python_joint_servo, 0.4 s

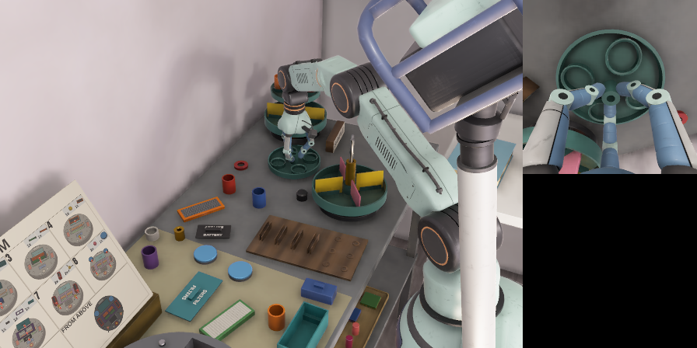R joints 45 52 56 8 65 -70, 446 -464 39, 0 0 -100, 93 37 0, 18, tips 0 -16 146, 16 9 146, -15 9 146. Torso joints 222. Base. Camera -8 947 1025, 30 -76 -58, -94 -35 -3
arm.servo_j([0.783, 0.909, 0.981, 0.135, 1.134, -1.214])
arm.gripper.move(0.018)
arm.move_thumb(0.000, -0.016, 0.146)
arm.move_index(0.016, 0.009, 0.146)
arm.move_middle(-0.015, 0.009, 0.146)
torso.move(0.222)
base.move(0.000, 0.000, 0.000)

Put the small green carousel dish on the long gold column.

arm.servo_j([0.798, 0.810, 0.954, 0.127, 1.255, -1.197])
arm.gripper.move(0.003)
arm.move_thumb(0.000, -0.007, 0.142)
arm.move_index(0.004, 0.002, 0.141)
arm.move_middle(-0.004, 0.002, 0.140)
